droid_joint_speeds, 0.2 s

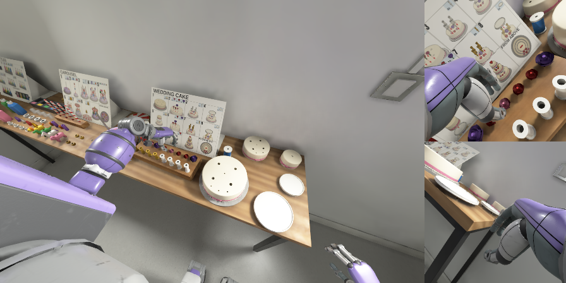R joints -22 29 17 80 135 -48 -118, 265 -353 4, 51 27 -82, 72 38 57, 38, tips 15 21 124, 24 73 125, 6 73 125, -10 40 66. L joints 18 39 4 86 56 -64 -31, 453 384 93, 0 0 -100, -93 37 0, 35, tips 15 -22 124, 24 -72 125, 6 -72 125, -10 -40 66. Torso joints 522. Base. Head 20 48. Camera 98 27 636, 63 23 -74, 34 -94 0

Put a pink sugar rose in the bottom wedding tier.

[0.00, 0.00, 0.00, 0.00, 0.00, 0.00, 0.00, 0.60, 0.000, 0.000, 0.000, 0.000, 0.000, 0.000, 0.000, 0.000, 0.000, 0.000, 0.000, 0.000, 0.01, -0.09, -0.06, -0.25, 0.00, 0.19, -0.19, 0.64, 0.000, 0.000, 0.000, 0.000, 0.000, 0.000, 0.000, 0.000, 0.000, 0.000, 0.000, 0.000, 0.000, 0.000, 0.000, 0.00, 0.00, 0.00]
